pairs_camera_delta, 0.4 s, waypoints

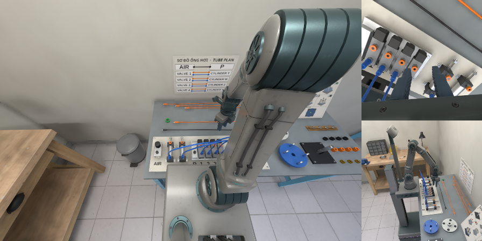R 235 34 685, 6 64 76, 79 -50 35, 34. Base. Head 0 54. Camera 759, 0 -58 -81

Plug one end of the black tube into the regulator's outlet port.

position x=-108 y=-18 z=+17 rotation rx=+13.5 ry=-29.4 rz=-12.0 grip=+6 | base forward=+0 left=+0 turn_left=+0.0
